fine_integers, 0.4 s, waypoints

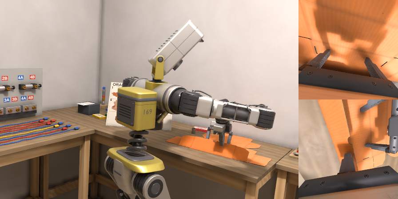R 401 -117 60, 23 8 -97, 92 32 25, 0. L 470 -30 17, -32 -12 -94, 34 -94 0, 108. Base. Camera -888 -1147 538, 60 78 -17, 80 -60 7
40126,-11689,5962,17302,24313,3041,0,47029,-3037,1728,29920,5280,-5171,10771,0,0,0

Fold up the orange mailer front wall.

37558,-16044,8786,20448,22755,1644,0,46773,-3081,635,29930,5156,-5288,10822,-16,-8,-3
